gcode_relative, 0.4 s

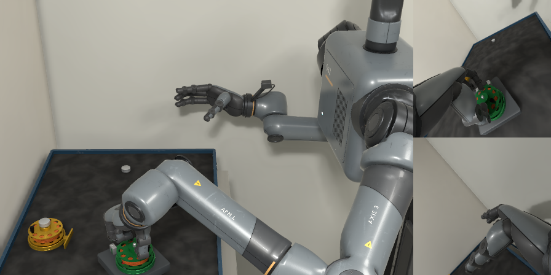R 422 -244 166, 81 58 -6, 58 -79 21, 96, tips 17 -13 122, 29 106 123, 6 107 125, -18 107 121. L 563 182 59, 0 -5 -100, -55 83 -4, 17, tips 17 -23 108, 26 -68 109, 6 -44 65, -13 -42 58. Base. Camera 471 1053 783, -6 -87 -48, -100 6 0

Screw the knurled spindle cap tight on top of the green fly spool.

T2 G91 G1 X0.0 Y0.1 Z2.4 A0.0 B0.0 C0.0 S17.9
T2 M100 (thumb) 0.1 -1.3 0.0
T2 M100 (index) -0.8 1.1 0.3
T2 M100 (middle) 0.0 -0.5 5.2
T2 M100 (ring) 0.4 0.8 5.6
